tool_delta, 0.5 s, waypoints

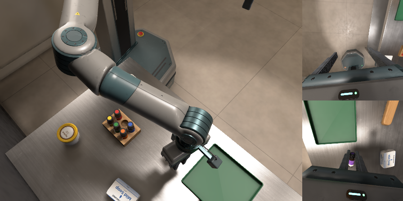R 84 779 199, -5 100 -7, -83 -8 -55, 21. L 328 517 670, 0 100 0, -55 0 -83, 128. Camera 841, 0 88 48, 100 0 0

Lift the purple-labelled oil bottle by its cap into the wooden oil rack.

R490502472486541520479 L501500500500500500500
